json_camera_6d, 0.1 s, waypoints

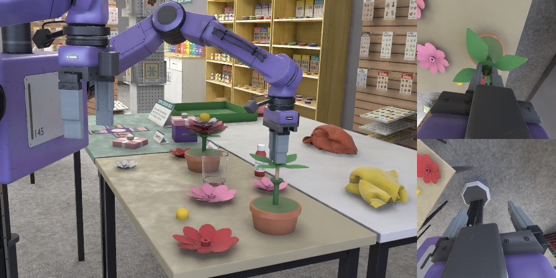R -189 -24 732, -2 97 22, -22 21 -95, 94. L 174 45 1153, -2 97 22, 31 22 -93, 22. Base. Camera 486, 2 -97 -22
{"right": {"position": [-0.189, -0.024, 0.732], "rotation": [0.974, 0.071, -0.213, -0.224, 0.213, -0.951], "gripper": 0.094}, "left": {"position": [0.174, 0.045, 1.153], "rotation": [0.952, -0.047, 0.302, 0.305, 0.219, -0.927], "gripper": 0.022}, "base": [0.000, 0.000, 0.000]}

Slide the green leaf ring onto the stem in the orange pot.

{"right": {"position": [-0.189, -0.024, 0.732], "rotation": [0.974, 0.071, -0.214, -0.224, 0.213, -0.951], "gripper": 0.094}, "left": {"position": [0.174, 0.055, 1.156], "rotation": [0.952, -0.046, 0.303, 0.305, 0.219, -0.927], "gripper": 0.019}, "base": [0.000, 0.000, 0.000]}
